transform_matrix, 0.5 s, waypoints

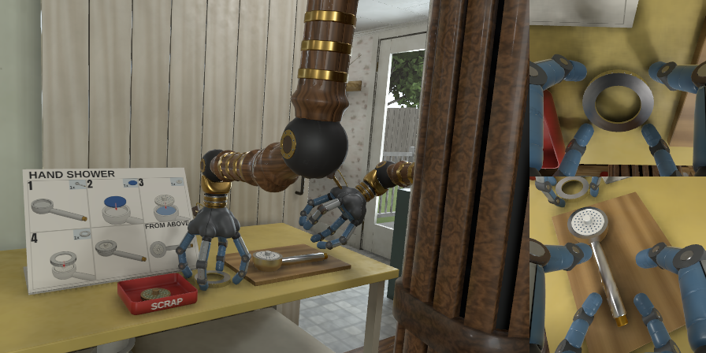R 580 4 100, 12 76 -64, 63 -56 -55, 82, tips 0 -56 179, 44 0 179, 0 46 179, -45 0 179. L 505 318 18, 0 0 -100, 87 -49 0, 108, tips 0 64 179, 64 0 179, 0 -64 179, -63 0 179. Camera -520 546 416, 94 -32 -13, -32 -95 6
right matrix: 0.771 0.625 0.123 0.580 0.332 -0.558 0.760 0.004 0.544 -0.545 -0.638 0.100; gripper: 0.082; thumb: 0.000 -0.056 0.179; index: 0.044 0.000 0.179; middle: 0.000 0.046 0.179; ring: -0.045 0.000 0.179
left matrix: 0.492 0.871 0.000 0.505 0.871 -0.492 0.000 0.318 0.000 0.000 -1.000 0.018; gripper: 0.108; thumb: 0.000 0.064 0.179; index: 0.064 0.000 0.179; middle: 0.000 -0.064 0.179; ring: -0.063 0.000 0.179

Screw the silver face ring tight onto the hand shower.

right matrix: 0.771 0.625 0.123 0.580 0.332 -0.558 0.760 0.004 0.544 -0.545 -0.638 0.098; gripper: 0.045; thumb: 0.000 -0.032 0.179; index: 0.030 0.000 0.179; middle: 0.000 0.030 0.180; ring: -0.030 0.000 0.179
left matrix: 0.492 0.871 0.001 0.505 0.871 -0.492 -0.001 0.318 -0.001 0.001 -1.000 0.018; ring: -0.064 0.000 0.179
